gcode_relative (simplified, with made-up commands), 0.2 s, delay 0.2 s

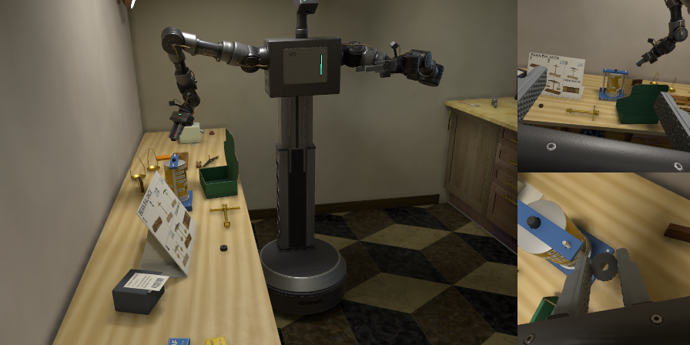R 204 -650 1084, 46 -46 -76, -70 -71 0, 27. L 454 170 1387, 1 -100 -7, -99 -1 -13, 110. Base. Camera 2267 -494 1637, -93 11 -35, 13 99 -3

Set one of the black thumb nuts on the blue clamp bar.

T1 G91 G1 X12.0 Y7.1 Z1.3 A-0.1 B0.1 C4.5 S0.0
